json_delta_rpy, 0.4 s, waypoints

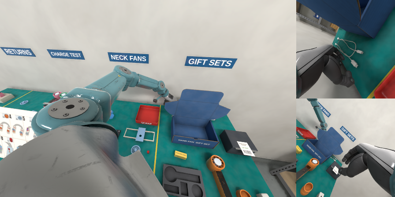R 457 -183 263, 29 41 -86, 49 71 50, 23, tips 15 27 124, 21 65 125, 4 66 125. L 580 420 56, 24 17 -96, -58 81 0, 28, tips 16 -17 107, 16 -77 108, 6 -43 74. Base. Head 54 40. Camera 105 69 610, 45 62 -65, 81 -58 0

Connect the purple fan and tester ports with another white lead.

{"right": {"position": {"x": 0.0, "y": 0.1, "z": 0.0}, "thumb": {"thumb_x": 0.1, "thumb_y": -0.3, "thumb_z": -0.1}, "index": {"index_x": 0.0, "index_y": -0.1, "index_z": 0.0}, "middle": {"middle_x": 0.0, "middle_y": -0.2, "middle_z": -0.1}}, "left": {"position": {"x": 15.1, "y": -15.3, "z": -21.1}, "rotation": {"roll": 0.1, "pitch": -0.2, "yaw": 0.0}, "thumb": {"thumb_x": -0.2, "thumb_y": 0.2, "thumb_z": -0.1}, "index": {"index_x": 0.0, "index_y": -0.1, "index_z": 0.0}, "middle": {"middle_x": 0.0, "middle_y": -0.1, "middle_z": 0.0}}, "base": {"forward": -0.2, "left": 0.2, "turn_left": 0.0}, "head": {"pan": -0.1, "tilt": 0.0}}
